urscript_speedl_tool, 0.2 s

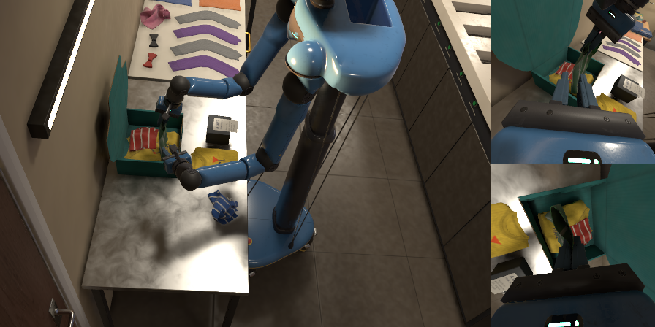R -161 1400 1264, -32 95 0, -95 -32 0, 7. L -118 1378 1104, -44 34 83, 88 0 47, 20. Base. Camera 1653, 10 79 61, 99 -13 0

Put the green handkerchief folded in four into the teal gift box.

speedl(in_tool([-0.001, 0.057, 0.057, 0.04, -0.02, 0.00]), a=5) # right
rq_move(244) # right
speedl(in_tool([0.000, 0.000, 0.000, 0.00, 0.00, 0.00]), a=5) # left
rq_move(201) # left
set_base([0.000, 0.000, 0.00])
